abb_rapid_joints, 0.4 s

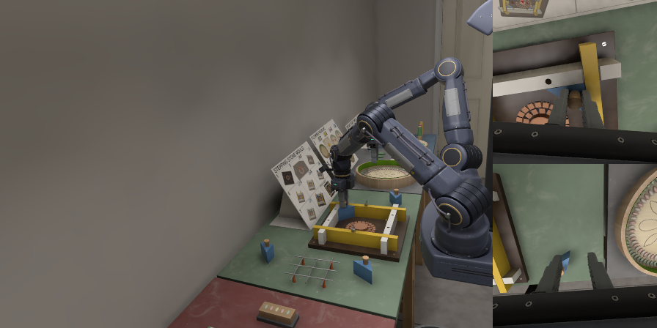R joints 30 10 22 106 -26 64 3, 392 -331 1017, 0 0 -100, -1 -100 0, 36. L joints -32 58 4 79 -23 57 34, 474 -80 903, 0 0 -100, -26 -97 0, 18. Torso joints 524. Base. Camera 100 1275 1564, 49 -82 -30, -87 -48 -13
T_ROB_R: MoveAbsJ [30.3,9.8,21.8,106.2,-26.3,63.9,3.1], vmax, fine, tool0;
T_ROB_R: g_MoveTo 35.7;
T_ROB_L: MoveAbsJ [-31.9,57.8,3.7,79.2,-23.4,57.0,34.4], vmax, fine, tool0;
T_ROB_L: g_MoveTo 18.0;
Set_torso [524.2];
Set_base [0.0,0.0,0.0];

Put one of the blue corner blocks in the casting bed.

T_ROB_L: MoveAbsJ [-31.9,57.8,3.6,79.2,-23.4,57.0,34.4], vmax, fine, tool0;
T_ROB_L: g_MoveTo 36.0;
